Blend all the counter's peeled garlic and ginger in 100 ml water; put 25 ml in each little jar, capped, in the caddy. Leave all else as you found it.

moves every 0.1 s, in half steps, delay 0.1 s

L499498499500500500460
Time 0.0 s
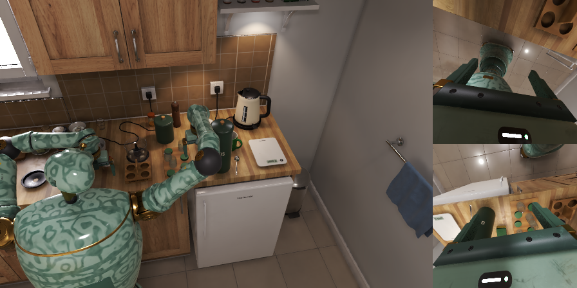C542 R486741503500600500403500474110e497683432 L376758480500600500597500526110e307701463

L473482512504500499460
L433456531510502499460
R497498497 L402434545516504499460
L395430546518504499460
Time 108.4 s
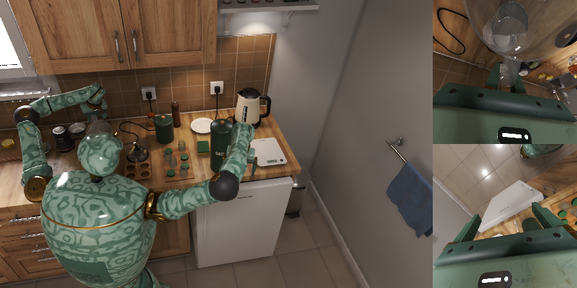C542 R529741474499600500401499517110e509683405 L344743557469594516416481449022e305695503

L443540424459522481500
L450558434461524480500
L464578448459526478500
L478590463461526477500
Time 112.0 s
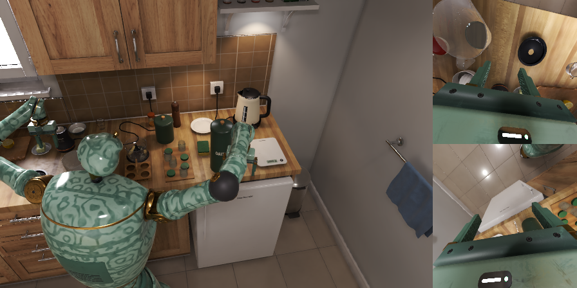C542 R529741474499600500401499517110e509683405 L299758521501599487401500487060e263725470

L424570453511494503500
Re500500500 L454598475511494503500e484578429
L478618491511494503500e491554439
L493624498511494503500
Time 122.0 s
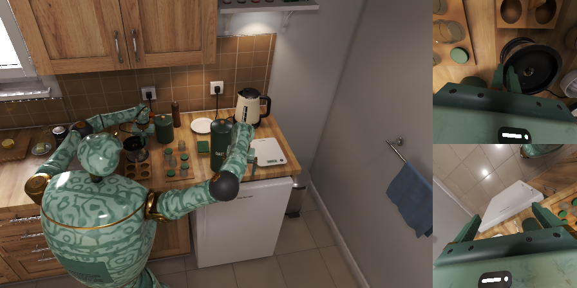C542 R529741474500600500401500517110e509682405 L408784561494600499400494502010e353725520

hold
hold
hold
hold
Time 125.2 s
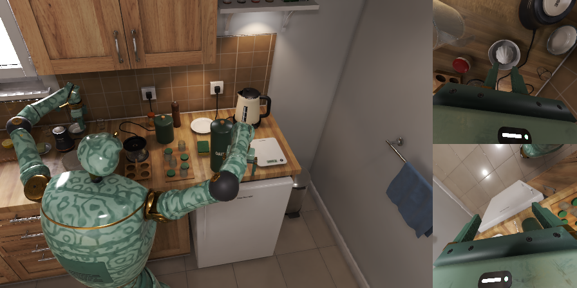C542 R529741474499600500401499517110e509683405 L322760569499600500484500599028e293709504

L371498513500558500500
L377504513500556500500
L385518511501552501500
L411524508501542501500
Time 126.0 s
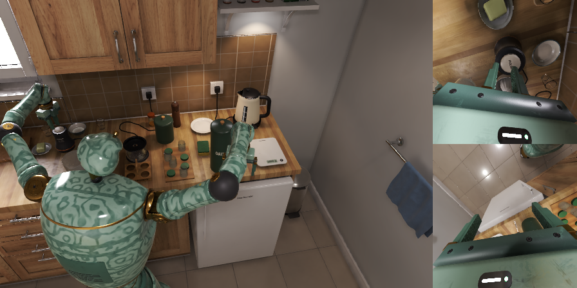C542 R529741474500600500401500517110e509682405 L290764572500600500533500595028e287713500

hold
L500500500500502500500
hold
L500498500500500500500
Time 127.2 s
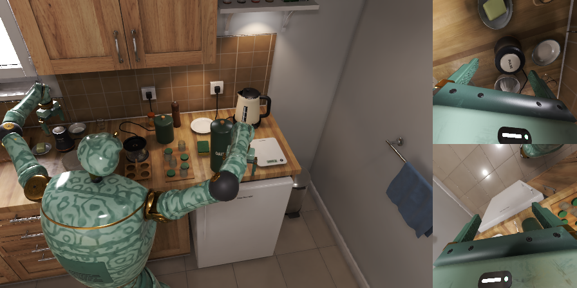C542 R529741474500600500401500517110e509682405 L290764572500600500533500594110e287713500

hold
hold
L501508501
L503532509
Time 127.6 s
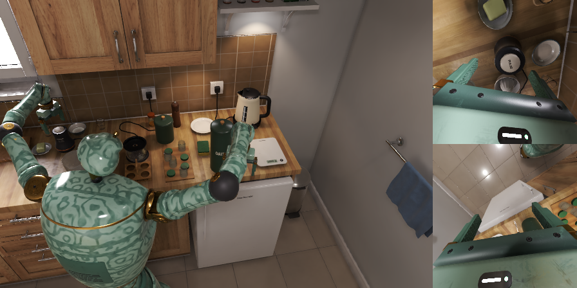C542 R529741474500600500401500517110e509682405 L290765572500600500533500594110e287713500

L504556516
L504570516
L503574511
L500578506
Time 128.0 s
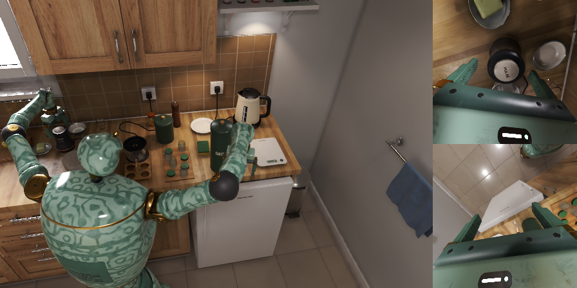C542 R529741474500600500401500517110e509682405 L291778575500600499533501594110e288720503

L499574501
L500554500
L500528500
L501510499
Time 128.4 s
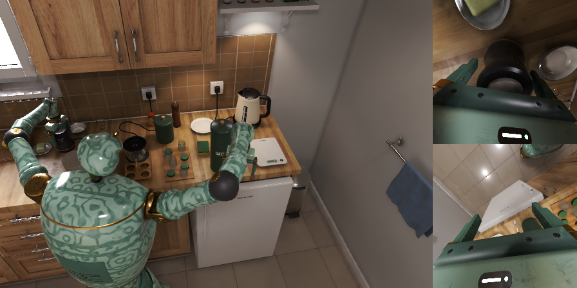C542 R529741474500600500401500517110e509682405 L291790575500600500533501594110e287725504

hold
hold
hold
L499500499
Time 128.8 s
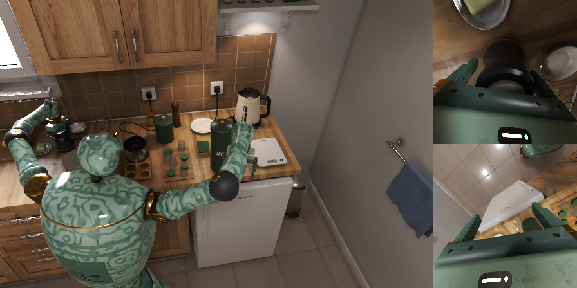C542 R529741474500600500401500517110e509682405 L291790575500600500533500594110e287725504

hold
hold
hold
hold
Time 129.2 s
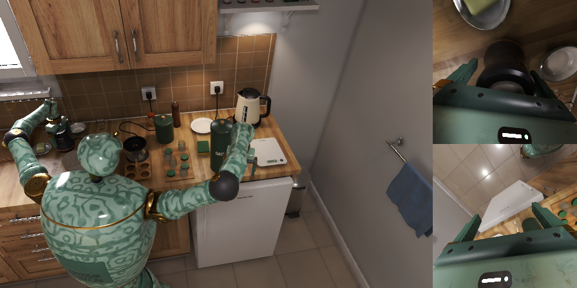C542 R529741474500600500401500517110e509682405 L291790575500600500533500594110e287725504

L500498500500500500460
L500498500500500500460
L500498500500500500460
L500500500501500499490
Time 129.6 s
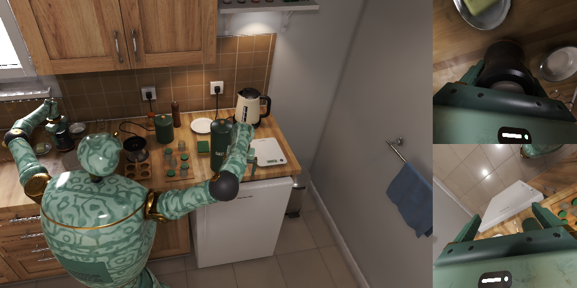C542 R529741474500600500401500517110e509682405 L291790575500600500533501594083e287725504

L500500500501500499490
L500500500500500500490
hold
hold
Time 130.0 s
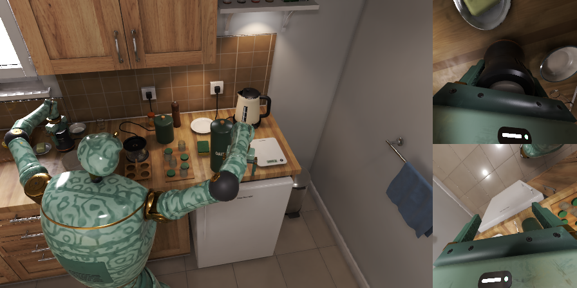C542 R529741474500600500401500517110e509682405 L291790575500600499533501594083e287725504

L500490500
L501462499
L501432499
L507412499501500499490
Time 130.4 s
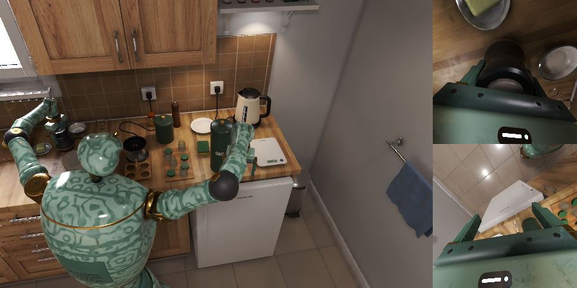C542 R529741474500600500401500517110e509683405 L291784575500600499533501594080e287722504

L520408500503496500490
L541420508500486500490
L561434514500474500500
L573446515500470500500
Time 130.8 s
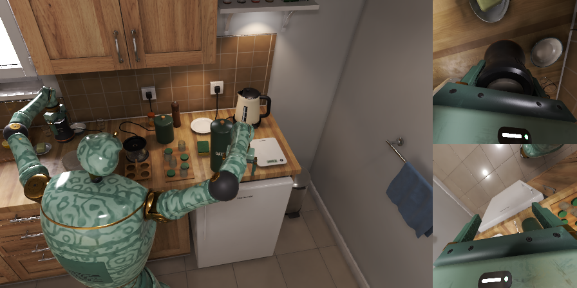C542 R529741474500600500401500517110e509682405 L298769577500600499524501597080e292715505

L580454514501470499500
L583464511501470499500
L586472511500470500500
L588480510500470500500
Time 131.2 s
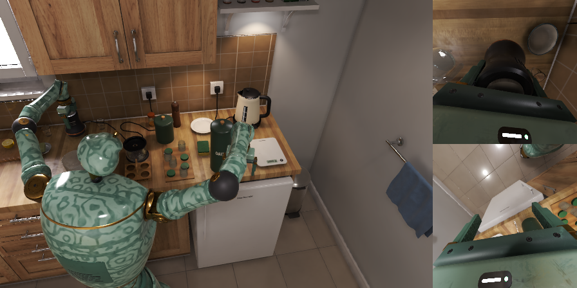C542 R529741474500600500401500517110e509682405 L315762580499600500502500600080e301712510

L589486509501470499500
L589488503500468497500
L589490497500462497500
L588490493500454500500
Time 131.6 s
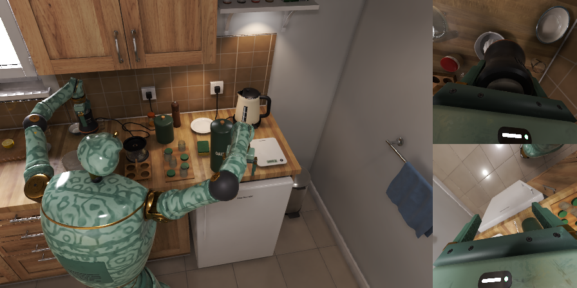C542 R529741474500600500401500517110e509682405 L334761582500600500477500597080e311711514

L588492487500448500500
L588490482499444499500
L584492475499444499500
L578492466500442500500
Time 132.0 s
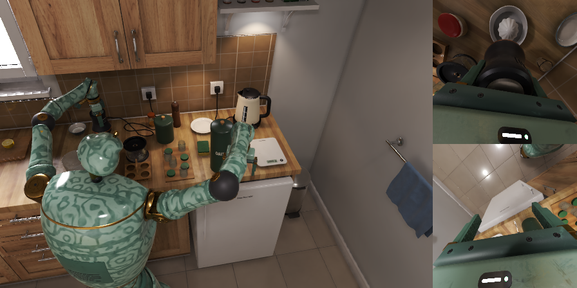C542 R529741474500600500401500517110e509682405 L352760579500600499442500581080e318710516

L570494457497442503500
L562492449494442503500
L556494443494444503500
L556494440494444503500
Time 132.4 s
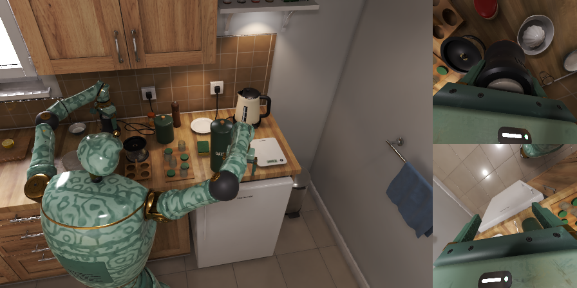C542 R529741474500600500401500517110e509682405 L365760570498600496414500551080e321709516

L550494446494450503500
L529494467497470500500
hold
hold
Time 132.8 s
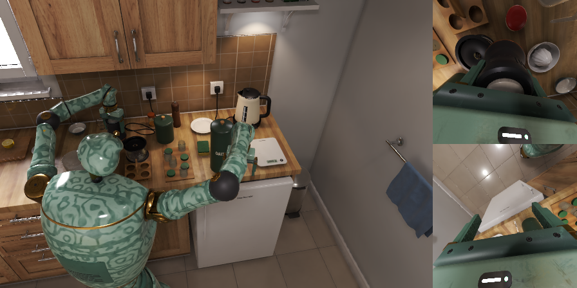C542 R529741474499600500401500517110e509682405 L372760562498600494404500529080e321709516

hold
hold
hold
hold
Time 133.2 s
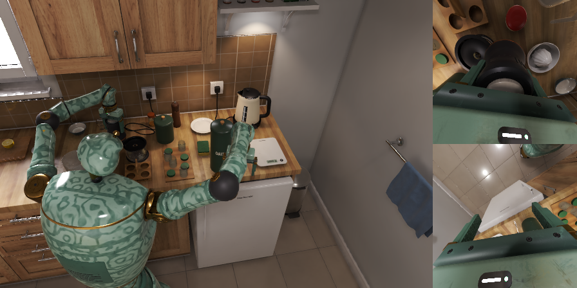C542 R529741474500600500401500517110e509682405 L372760563498600494404500530080e321709516

L527494496
L554494492
L569494491
L568496493
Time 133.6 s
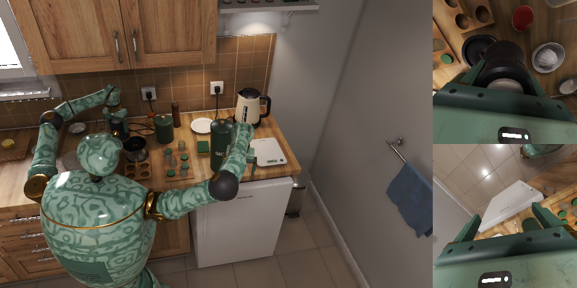C542 R529741474500600500401500517110e509682405 L381760562498600493404500530080e329709517

L564500494
L560502493
L544512494
L527522496
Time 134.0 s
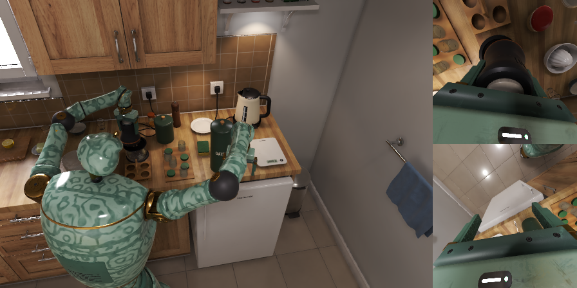C542 R529741474500600500401500517110e509682405 L393762561498600494404500529080e339711518

L510524499
L501516499
L499508501
L501500504
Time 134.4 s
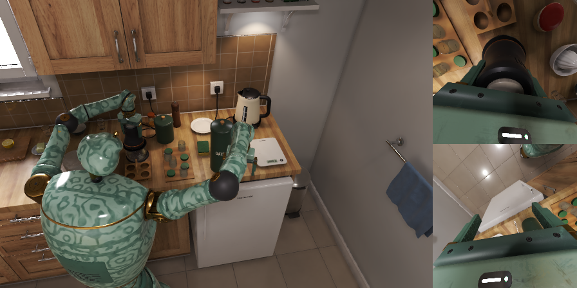C542 R529741474500600500401500517110e509682405 L394767561498600494404500530080e340714519

L500498503503500500500
L500498497507500499500
L496500493510502496500
L497500491509502494500
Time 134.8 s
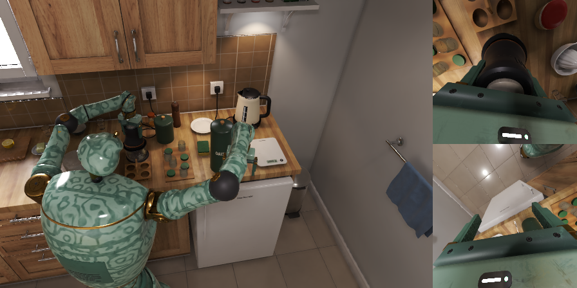C542 R529741474500600500401500517110e509682405 L394768561499600498405499530080e337714519

L499508493
L500512497
L499510499
hold
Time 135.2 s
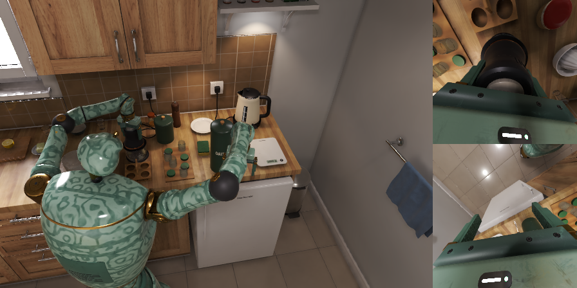C542 R529741474500600500401500517110e509682405 L394770561500600500405500530080e335715519

L499504499501500499500
hold
hold
hold
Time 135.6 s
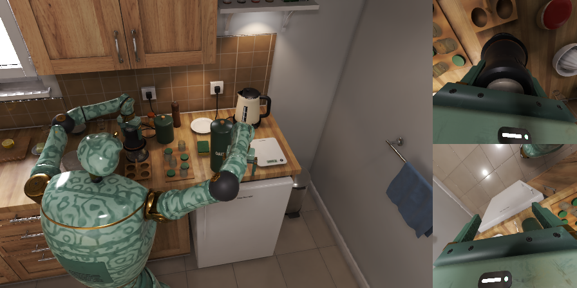C542 R529741474500600500401500517110e509682405 L394770561500600500405500530080e335715519

hold
hold
hold
hold
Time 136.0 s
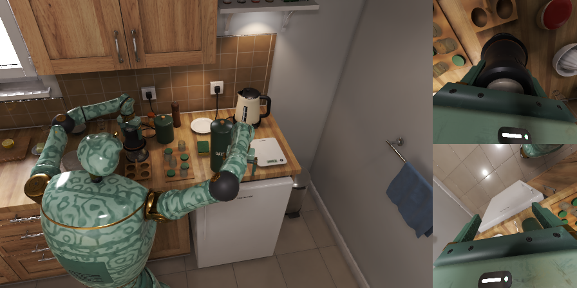C542 R529741474500600500401500517110e509682405 L394770561500600500405500530080e335715519

hold
hold
hold
hold
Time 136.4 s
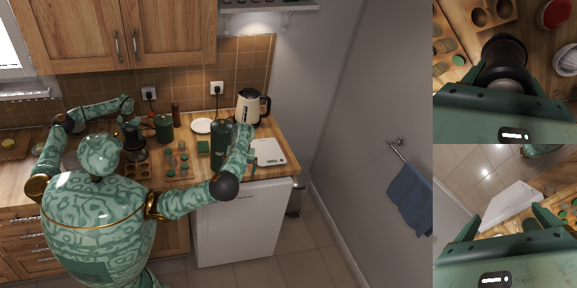C542 R529741474500600500401500517110e509682405 L394770561500600500405500530080e335715519

hold
hold
hold
hold
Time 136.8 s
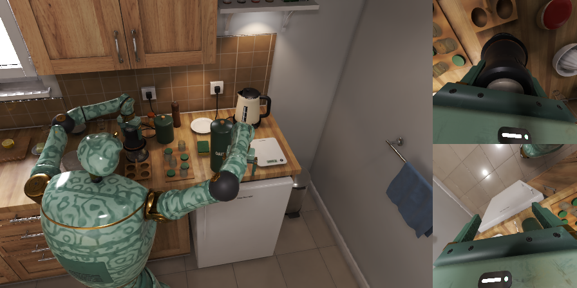C542 R529741474500600500401500517110e509682405 L394770561500600500405500530080e335715519

hold
hold
L500508500500500500530
hold
